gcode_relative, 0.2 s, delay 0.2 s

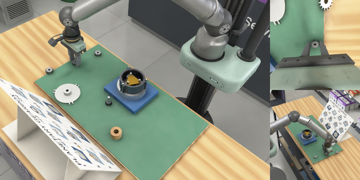R 533 -370 33, 0 1 -100, 0 -100 -1, 32. Camera 1027 360 866, -51 -40 -76, -68 73 8

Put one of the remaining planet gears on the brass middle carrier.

G91 G1 X-1.3 Y7.6 Z26.1 A0.0 B0.0 C0.0 S22.2
